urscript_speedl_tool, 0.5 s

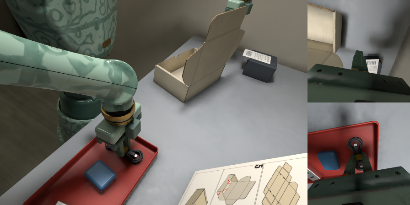R -35 420 262, 7 100 -3, 46 0 89, 19. L 347 283 751, 5 100 -5, 72 0 69, 0. Base. Camera 1263, 7 69 72, 99 -10 0

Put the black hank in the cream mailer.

speedl(in_tool([-0.006, 0.103, -0.128, 0.01, 0.01, 0.12]), a=5) # right
rq_move(222) # right
speedl(in_tool([0.000, 0.000, 0.000, 0.00, 0.00, 0.00]), a=5) # left
rq_move(255) # left
set_base([0.000, 0.000, 0.000])
